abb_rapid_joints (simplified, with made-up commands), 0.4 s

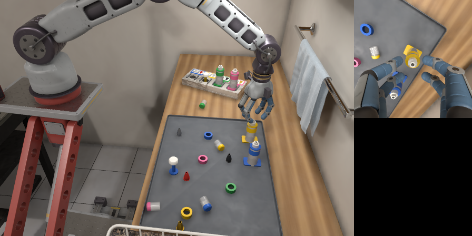R joints 82 60 68 0 51 -25, 281 -700 125, 0 0 -100, 55 -84 0, 36, tips 19 -26 146, 18 26 146, -18 25 146, -18 -25 146. Torso joints 562. Base. Camera -582 -596 739, 78 17 -60, 20 -98 -1
MoveAbsJ [81.9,60.2,68.3,0.0,51.4,-25.3], v10, fine, tool0;
g_MoveTo 35.6;
Set_thumb [18.5,-25.9,146.2];
Set_index [18.4,25.7,146.4];
Set_middle [-18.4,24.8,146.1];
Set_ring [-18.4,-25.5,146.3];
Set_torso [562.2];
Set_base [0.0,0.0,0.0];

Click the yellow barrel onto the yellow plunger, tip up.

MoveAbsJ [82.0,61.5,68.5,-0.1,49.8,-25.4], v50, fine, tool0;
g_MoveTo 35.5;
Set_index [18.4,25.6,146.5];
Set_middle [-18.4,24.7,146.1];
Set_ring [-18.4,-25.6,146.2];
Set_base [-0.2,0.0,0.0];
